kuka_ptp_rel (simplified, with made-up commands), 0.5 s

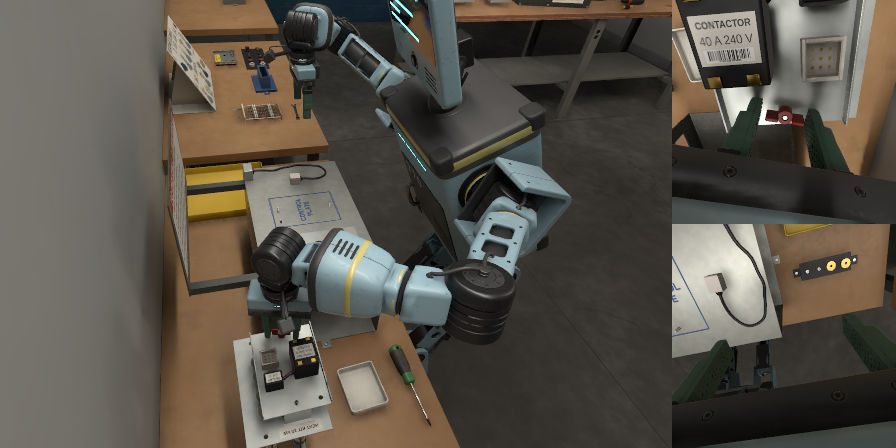R joints 146 65 -89 121 118 -108 61, 364 -301 1142, -1 1 -100, 0 -100 -1, 110. L joints 133 51 -109 92 -79 86 -68, 540 324 994, 0 0 -100, 96 -29 0, 43. Torso joints 422. Base. Camera 618 822 1715, -24 -71 -66, -96 27 6

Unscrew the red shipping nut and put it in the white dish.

R: PTP_REL {A1 -0.09, A2 0.01, A3 -0.06, A4 0.03, A5 -0.06, A6 0.06, A7 -0.02}
L: PTP_REL {A1 -2.58, A2 0.40, A3 3.60, A4 -0.10, A5 -1.54, A6 1.76, A7 -63.56}
